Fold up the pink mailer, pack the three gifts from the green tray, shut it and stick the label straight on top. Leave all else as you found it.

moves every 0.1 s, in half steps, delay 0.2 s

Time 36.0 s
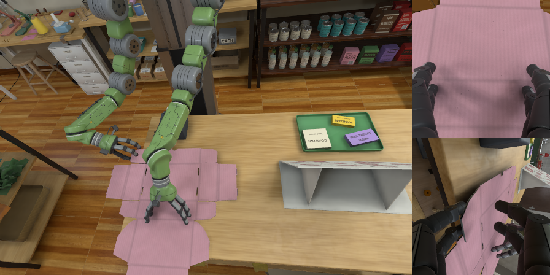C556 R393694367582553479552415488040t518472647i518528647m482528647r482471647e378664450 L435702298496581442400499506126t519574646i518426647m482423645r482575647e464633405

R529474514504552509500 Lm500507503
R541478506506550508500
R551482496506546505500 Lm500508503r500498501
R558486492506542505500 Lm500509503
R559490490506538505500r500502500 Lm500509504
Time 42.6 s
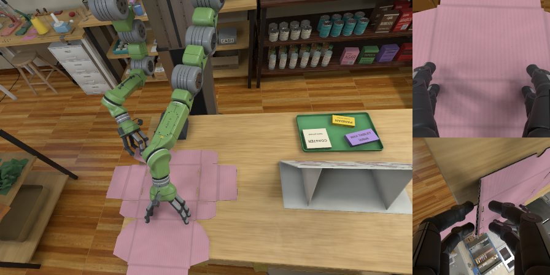C556 R399696368534567434587451495017t518484647i518517646m482517646r482483646e392670483 L436701298497581442400500506126t519574646i518426647m482426646r482574646e464633404

Rt500505500i500495500m500496500r500504500
Rt500505500i500495500m500496500r500504500
Rt500505500i500495500m500496500r500504500
Rt500505500i500495500m500496500r500504500
Rt500504500i500495500m500496500r500504500
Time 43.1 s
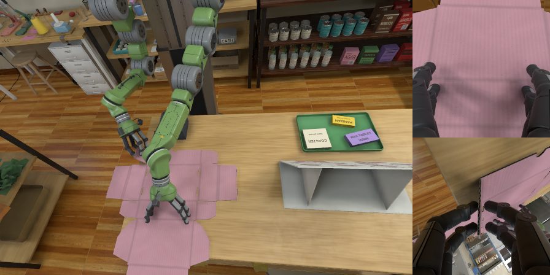C556 R399696368534567434587451495004t518491647i518511647m482512646r482488646e392670483 L436701298497581442400500506126t519574646i518426647m482426647r482574647e464633404

Rt500500499i500500499m500496500r500504500 Lm500524506
Rt500500499i500500499m500495500r500504500
Rm500501500r500504500 Lr500482505
Rt500507497i500491497m500494497r500506497
Rt500512495i500484493m500487493r500513493
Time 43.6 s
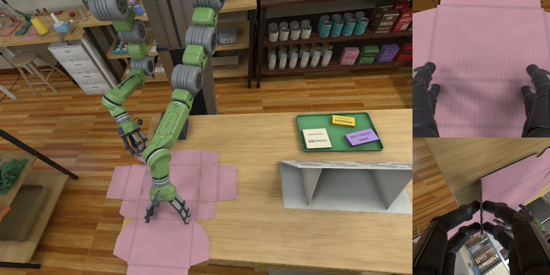C556 R399696368534567434587451495002t518492647i518509647m482508647r482492647e392670483 L436701298497581442400500506126t519574646i518426647m482426647r482574647e464633404

Rt500516493i500478490m500479489r500518490
R500496497502500499500i500480490m500480490r500517491
R499472488515500494500t500514493
R498448480530500491500m500482491
R492442474535502480500
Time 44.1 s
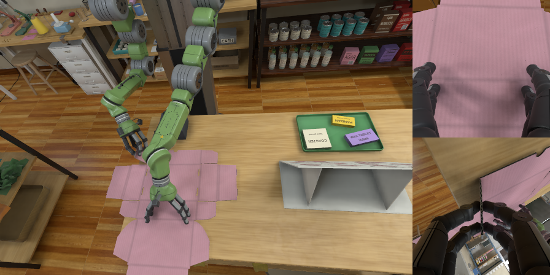C556 R399694367535569437586450493000t518494647i518507646m482507646r482494646e391670480 L435701298497581442400500506126t519574646i518426647m482426647r482574647e464633404

R486448473534506472500 Lm500523506
R485458474529510465500
R484466477527512462500
R484472480525514458500
R484474480523516460500 Lr500483504
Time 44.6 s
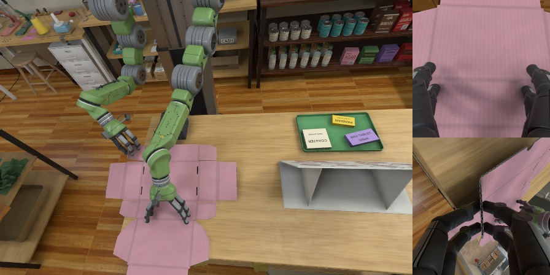C556 R396681361553572456567432470000t518494647i518507646m482508646r482494646e385664458 L435701298497581442400500506126t519574646i518426647m482426647r482574647e464633405

R486478480521520461500
R489480481520522462500
R490482482521522464500 Lm500523507
R490484482521522464500 Lr500483505
R493484483522526465500
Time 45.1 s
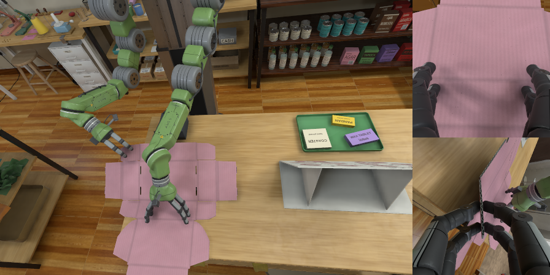C556 R393676357569559458533423446000t518494647i518507646m482508646r482494646e380660451 L435701298497581442400500506126t519574646i518426647m482426647r482573646e464633405

R495484482523528467500 L505536511503500500500m500523506
R496482481524528468500
R497480478525528470500
R499478474527528472500
R499478474526526475500 Lm500522505
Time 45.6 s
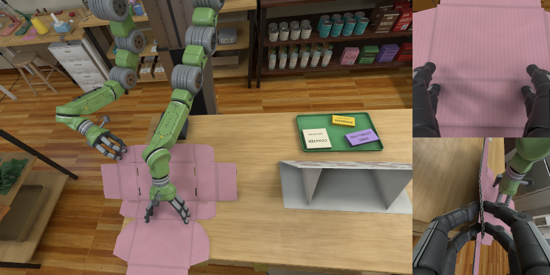C556 R391670352574547452495433426000t518494647i518507646m482508646r482494646e378658449 L435701298497581442400500505126t519574646i518426647m482426647r482574646e464633405

R500486483516518484500 Lr500484506
hold
R502498499502502499500
R502504503497500500500
R502528528478500500500 Lm500521505
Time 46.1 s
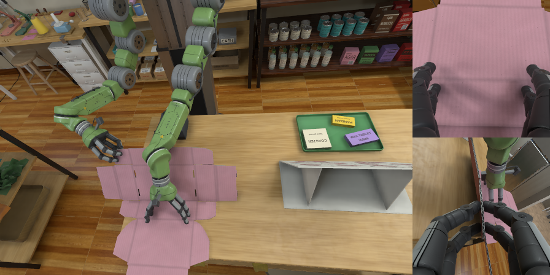C556 R391668349573545449481441421000t518494647i518507646m482508646r482494645e378657448 L436701298497581442400500506126t519574646i518426647m482427647r482574647e464633405

R504554551458500503500
R505574560448500502500i500480490r500516492 Lr500484504
R504582555445500502500
R503586547446500503500 Lr500484504
R504582537451500503500t500510495i500484492m500486493r500512494
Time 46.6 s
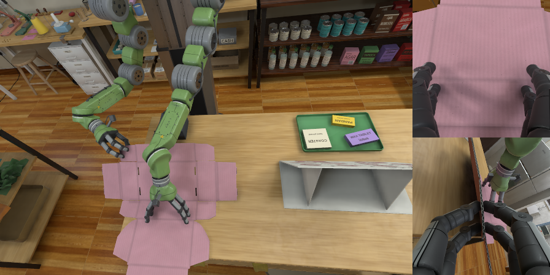C556 R392681361573526436483417446000t518494647i518507646m482508646r482494645e385667466 L435701298497581441400500506126t519574646i518426647m482427647r482574647e464633405

R502554520470502502500t500503499i500494498m500495498r500504498
Rt500499500i500501500m500501500r500499500 Lm500521505
R502504499498500501500t500499500m500501500r500499500 Lr500485504
Rt500499500i500502500m500502500r500499500
Rt500498500i500502500m500502500r500498500 Lm500520506
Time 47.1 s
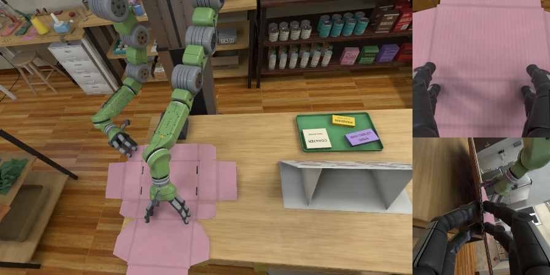C556 R392692366572511431484407468001t518492647i518509647m482510646r482492646e388670472 L435701298497581441400500506126t519574646i518426647m482426646r482574647e464633405

Rt500493500i500506500m500505500r500494500
Rt500487499i500511500m500512500r500488501
Rt500486499i500512500m500514500r500487501
Rt500491500m500509500
Rt500497500m500503500 Lr500486505
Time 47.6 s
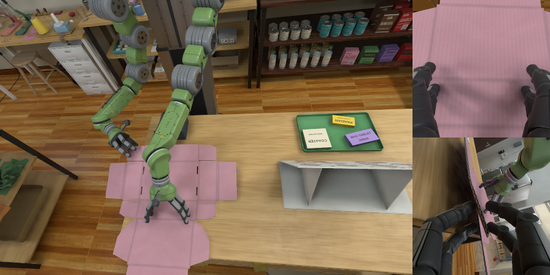C556 R392692366572511431484407468023t518480646i518518647m482520646r482483646e388670472 L435701298497581441400500506126t519574646i518426647m482426647r482573647e464633405

hold
R504500499500500503500t500498500i500503500m500502500r500496500
R517494503501498519500t500495500i500505500m500505500r500494500
R532486507502496535500
R540482511503496542500m500503500
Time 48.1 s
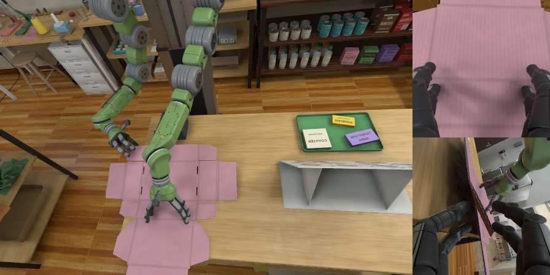C556 R394691366571518432493406467036t518473647i518526647m482526647r482474647e389670473 L435701298497581442400500506126t519574646i518426647m482426647r482573647e464633405

R541482513502496545500
R542482512502496545500 Lr500486504
R540486509504496544500 Lm500519505
R538500503512502535500 Lr500487504
R537516496523510526500
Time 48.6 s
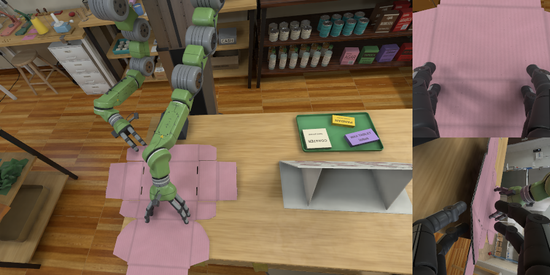C556 R405687370560547435531412465040t518472647i518528647m482528647r482472647e393667481 L435701298497581441400500506126t519574646i518426647m482427647r482573647e464633405

R534526493528514522500
R534528493528514522500
R534528493526514521500 Lm500518505
R531526493525512519500
R520516493516508513500
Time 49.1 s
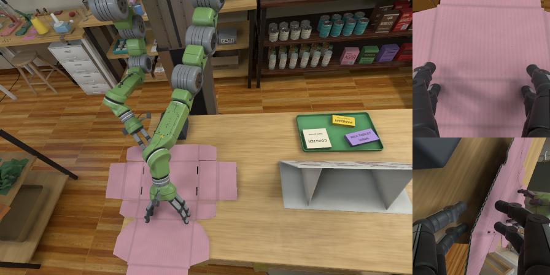C556 R413694369540572443541431441040t518472647i518528647m482528647r482472647e391665480 L435701298497581441400500506126t519574646i518426647m482427647r482574647e464633405

hold
hold
hold
R490502500498520497500 Lr500488504
R480502499497542492500 Lm500517505
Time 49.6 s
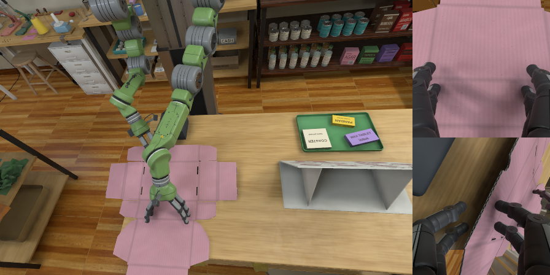C556 R415696368535576445541435436040t518472647i518528647m482528647r482472647e391665477 L435701298497581441400500506126t519574646i518426647m482427647r482574647e464633405

R477504499496550491500
R477504499494550492500 L505530511t500497500i500503500m500511502r500491501
R477504499495550493500 L504498509t500491500i500509500m500510500r500490500
R477502499495552493500 L507462517506500501500t500495500i500511500m500511500r500489500
R478500500494552492500 L522440548514500500500t500496500i500504499m500504499r500495500
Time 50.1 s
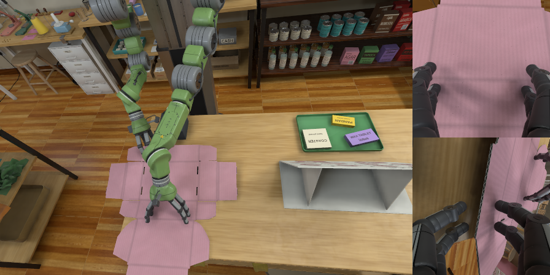C556 R407697368513572432505431428040t518472647i518528647m482528647r482472647e389665485 L436701299497582443400500506120t519568647i518432647m482434648r482567647e464633405

R481498504493548493500 L538438586523500498500t500498500i500503499m500501499r500498499
R489498505495530496500 L539466597528500498500i500501500
Rt500503500i500497500m500497500r500503500 L529492584527500496500t500497500r500499500
R498502501502502499500t500505500i500495500m500495500r500506500 L517524563523498494500t500497501i500507501m500506501r500494501
R499504498t500505500i500495500 L509546545519496492500t500499500i500501500m500499500r500500501
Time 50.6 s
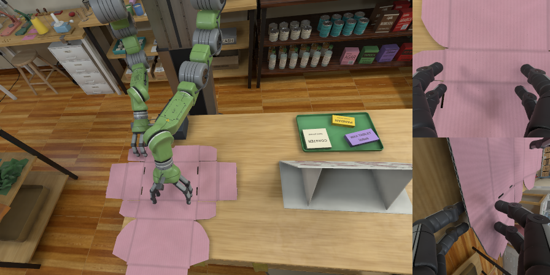C556 R404696368496569428482428433038t518473647i518527647m482527647r482473647e388664487 L444692319499591460400501506111t519564647i518437647m482437647r482563646e470637416

R499504498502502499500t500505500i500495500m500495500r500506500 L504548527i500499500m500499500r500501500
R500502500t500505500i500495500m500495500r500506500 L501538512
Rt500505500i500495500m500495500r500506500 L502532506
R501498502502500499500t500499500i500495500m500495500r500506500 L502540506
Rt500499500i500495500m500495500r500506500 L502550506
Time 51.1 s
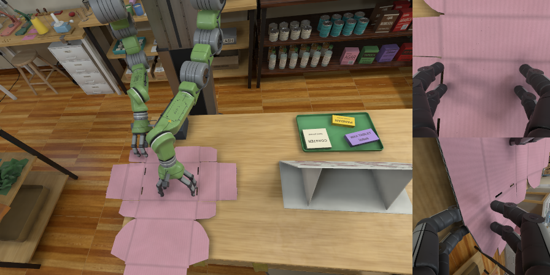C556 R403697367496570429481429432025t518479647i518520647m482520647r482481647e388664486 L444700323501594465400503504110t519563647i518437647m482437647r482562646e470639418

R500498497502502499500t500500499i500494500m500495500r500506500 L502556506
R500500497i500494500m500495500r500506500 L503554505r500502501
R499500496i500494500m500495500r500501500
R501502494503500498500t500504499i500494500m500495500 Lr500503502
Ri500494500m500495500
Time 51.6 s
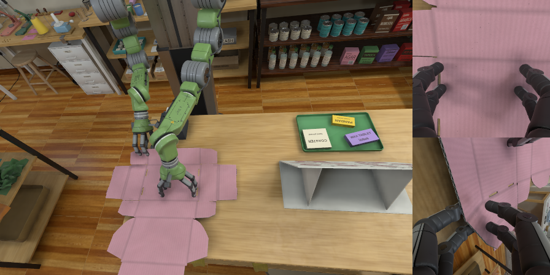C556 R404697368495570429480430432023t518473648i518512647m482513647r482488647e388665485 L444702323499594465400500505110t519563647i518437647m482437646r482561645e470639417

R501502494503502498500i500494500m500495500
R498502494504504495500m500495500 Lr500504502
R499498491511508492500i500498499m500499499r500503499 Lm500501501
R501496487520512486500t500511497i500491495m500491496r500512495
R501492484526514485500t500518494i500483490m500483491r500521490 Lr500505501
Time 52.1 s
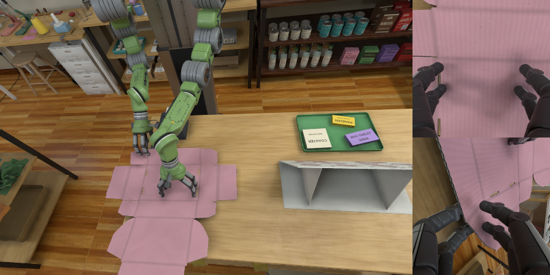C556 R403698368496574432476434429017t518472648i518505647m482508647r482486647e389664483 L444702323498594465400500505110t519563647i518437647m482437646r482562646e470639417

R502490482527514486500t500522492i500479487m500476487r500525487 Lm500500501
R501490480532512490500t501517493i500485491m500476486
R502490482531510493500t501514495i500490494m500476486
R502492486521506495500 Lm500500501r500506501
hold
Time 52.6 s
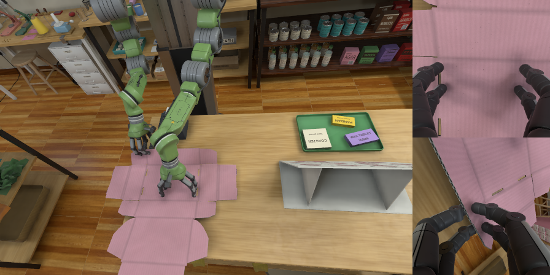C556 R403696366497588452462455419000t518480646i518494641m482507646r482492646e392661468 L444702323498594465400500505110t519563647i518437647m482437647r482562647e470639417

Ri500489494r500521489 Lr500506500
Rt500511496i500492495m500481490r500516492 Lr500507500
R500498493501500502500t500504499i500497498m500493497r500506498
R499496491500500503500t500499500i500501500m500501500r500499500
R499496491498500501500t500499500r500499500 Lr500507499
R498496490497500502500t500499499i500503500m500502499r500499499 Lr500507499
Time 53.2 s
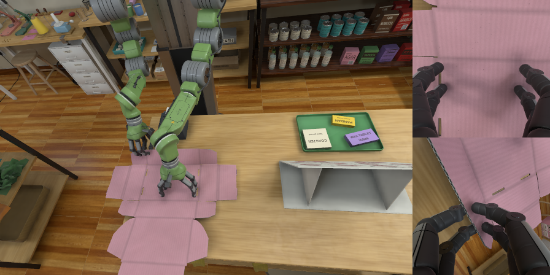C556 R403695365497589455462457418000t518478647i518494640m482508646r482491646e392660465 L444702323498594465400500505110t519563647i518437647m482438647r482562648e470639417

R496498491i500503500m500501499r500499499 Lm500499500
R496498491498500501500 Lm500498500r500507499
R496498491497498502500t501504499
R498496490495498503500t501502499i500506502m500505501r500496500 Lr500507499
R511492488491494508500t501497499i500520505m500516501r500485500
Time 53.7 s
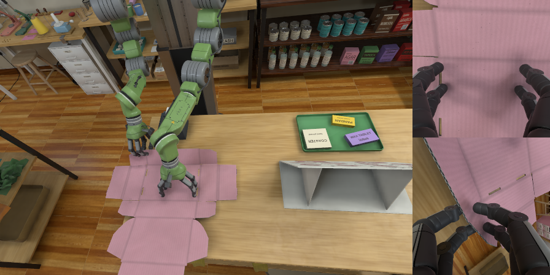C556 R403694364496588453463454419009t518472647i518497641m482510646r482488646e392660466 L444702323498594465400500505110t519563647i518437647m482438647r482563647e470639417

R526486485486490512500t501496499i500525505r500485500
R535484483481488515500i500522503r500490500 Lm500497500
R538486481480488514500t501500499i500515502m500507500r500494501 Lr500508499
R541488479479484512500t500501499i500499501m500497500r500501500
R544488476479480512500t500507499i500487498m500487497r500514497
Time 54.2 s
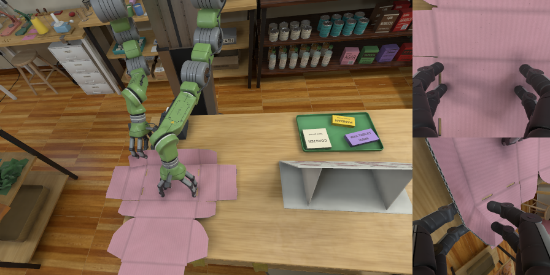C556 R408690361490580440477440424044t519463647i518523646m482526647r482471647e393662468 L444702323499594465400500505110t519563647i518437647m482437647r482562646e470639417

R547490477480478509500t500514497i500477493m500478493r500525492
R543492475481480508500t500518497i500475490m500475490r500532489 Lr500509500
R528496463486486505500t500510498i500488495m500488495r500520494 Lm500497499r500509499
R513498452492492503500t500497503i500524506m500521506r500488503
R501506446t500493503r500478506 Lr500509499
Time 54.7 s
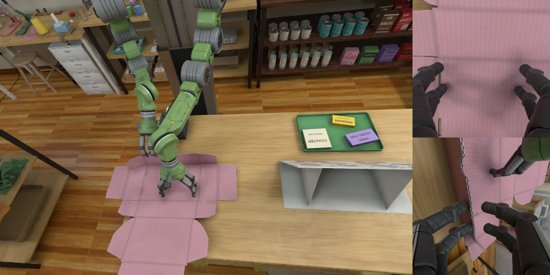C556 R419686357495568427494427432007t519478644i518501639m482503640r482487642e393664469 L444702323499594465400500505110t519563647i518437647m482438647r482562646e470639417

R498516448t500493503r500477506
R497526461m500509501r500478505 Lm500501500r500508500
Rr500476505
Rr500475505 Lr500506501
Rr500473505
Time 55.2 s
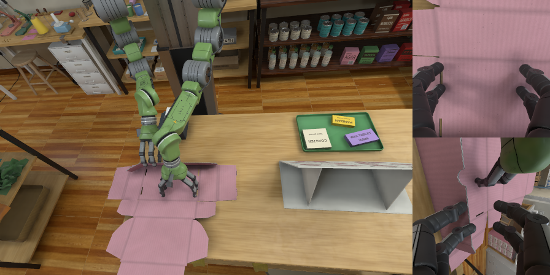C556 R420684348496566425497425434039t518472646i518527647m482527647r482483644e396663462 L445702323496593464400497504110t519563647i518437647m482436646r482565645e471639417

R496528491t501498501r500471504
R497526509502500499500r500469504 Lr500505501
R495524528503498498500t501499501r500468504
R486526529511502495500t500500501r500467504 Lm500501501
R475532520520506493500r500466504 Lr500504500
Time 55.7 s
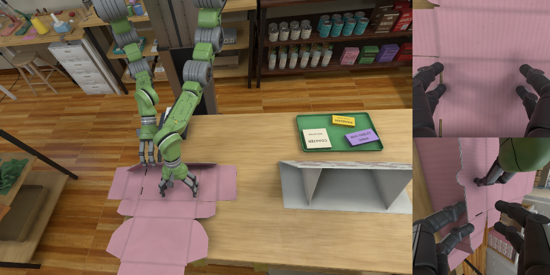C556 R420683351496567425497425434042t519470647i518528647m482528647r482479644e395663465 L445702323495593465400497505110t519563647i518437647m482436646r482565647e471640417

R459536507533510492500t500502500r500466503 Lm500502501
R446538499542512487500t500502499r500465503
R447516491540518484500r500509499 Lr500503500
R451516493540522484500r500523499
R459518494537530484500t499503499r500523499 Lr500503500
